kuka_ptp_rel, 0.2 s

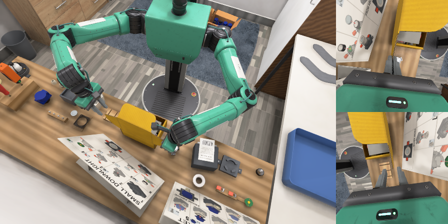R joints 100 43 -81 87 -73 91 -33, 649 -203 233, 4 32 -95, 99 -17 -1, 30. L joints 89 24 -69 69 -83 98 -54, 704 106 193, -6 -32 -95, -98 18 0, 2. Torso joints 512. Base. Camera 965 153 964, -47 -8 -88, -26 97 5

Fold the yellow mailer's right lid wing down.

R: PTP_REL {A1 -0.05, A2 0.14, A3 0.00, A4 0.14, A5 -0.01, A6 -0.04, A7 -0.01}
L: GRIP(0.0)
